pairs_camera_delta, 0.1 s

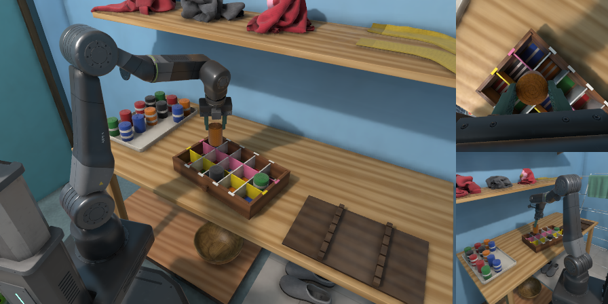R -47 -97 1111, -4 62 78, 99 -6 10, 51. Base. Camera 768, 1 -80 -60

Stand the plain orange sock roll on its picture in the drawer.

position x=+36 y=+25 z=-33 rotation rx=-0.2 ry=+0.2 rz=-0.1 grip=-15 | base forward=+0 left=+0 turn_left=+0.0
